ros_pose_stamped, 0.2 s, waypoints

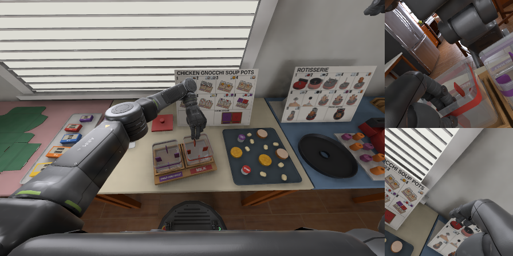R 391 -393 530, 0 0 -100, 100 0 0, 96, tips 15 -12 123, 21 106 124, 4 106 125, -13 107 122, -28 104 102. L 425 -15 91, -31 -6 -95, 89 32 -31, 0, tips 13 -42 124, 25 -53 125, 7 -54 127, -10 -43 56, -22 -42 51. Base. Head -1 50. Camera 85 -4 587, 62 0 -79, -1 -100 0
right_pose: {position: {x: 0.3908, y: -0.3926, z: 0.5301}, orientation: {x: -0.707, y: -0.707, z: 0.001, w: 0.000}}
right_gripper: {position: 0.0960}
right_thumb: {thumb_x: 0.0149, thumb_y: -0.0120, thumb_z: 0.1231}
right_index: {index_x: 0.0211, index_y: 0.1056, index_z: 0.1242}
right_middle: {middle_x: 0.0039, middle_y: 0.1062, middle_z: 0.1253}
right_ring: {ring_x: -0.0126, ring_y: 0.1067, ring_z: 0.1216}
right_little: {little_x: -0.0282, little_y: 0.1043, little_z: 0.1022}
left_pose: {position: {x: 0.4253, y: -0.0145, z: 0.0910}, orientation: {x: -0.570, y: -0.806, z: 0.115, w: 0.109}}
left_gripper: {position: 0.0000}
left_thumb: {thumb_x: 0.0135, thumb_y: -0.0418, thumb_z: 0.1238}
left_index: {index_x: 0.0251, index_y: -0.0531, index_z: 0.1246}
left_middle: {middle_x: 0.0067, middle_y: -0.0539, middle_z: 0.1266}
left_ring: {ring_x: -0.0101, ring_y: -0.0433, ring_z: 0.0555}
left_little: {little_x: -0.0218, little_y: -0.0419, little_z: 0.0505}
base: {forward: 0.0000, left: 0.0000, turn_left: 0.000}
head: {pan: -0.010, tilt: 0.873}

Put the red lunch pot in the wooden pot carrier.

right_pose: {position: {x: 0.3908, y: -0.3921, z: 0.5301}, orientation: {x: -0.707, y: -0.707, z: 0.000, w: 0.001}}
left_pose: {position: {x: 0.4274, y: -0.0106, z: 0.0850}, orientation: {x: -0.571, y: -0.802, z: 0.139, w: 0.106}}
left_thumb: {thumb_x: 0.0189, thumb_y: -0.0738, thumb_z: 0.1068}
left_index: {index_x: 0.0210, index_y: -0.0409, index_z: 0.1187}
left_middle: {middle_x: 0.0038, middle_y: -0.0305, middle_z: 0.1111}
left_ring: {ring_x: -0.0104, ring_y: -0.0427, ring_z: 0.0556}
left_little: {little_x: -0.0214, little_y: -0.0419, little_z: 0.0505}
base: {forward: 0.0004, left: -0.0006, turn_left: 0.000}
head: {pan: -0.012, tilt: 0.860}
